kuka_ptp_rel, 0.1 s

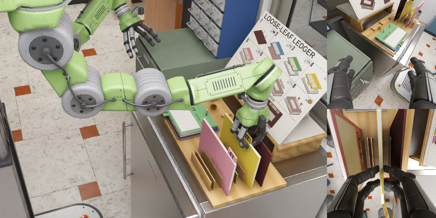R joints 9 22 48 31 45 -127 36, 616 -285 163, 0 0 -100, 100 0 0, 2, tips 19 -9 146, 18 9 146, -18 9 145, -18 -8 146. L joints 39 2 25 85 110 -148 79, 488 300 173, 35 -63 -69, -81 -58 12, 126, tips 18 74 147, 18 -74 147, -18 -74 147, -18 74 147. Torso joints 831. Base. Camera 27 -980 1015, 31 70 -65, 93 -36 5

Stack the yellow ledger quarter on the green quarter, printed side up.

R: PTP_REL {A1 -0.07, A2 0.06, A3 1.31, A4 -0.55, A5 0.85, A6 -1.35, A7 0.92}
R: GRIP(0.0)
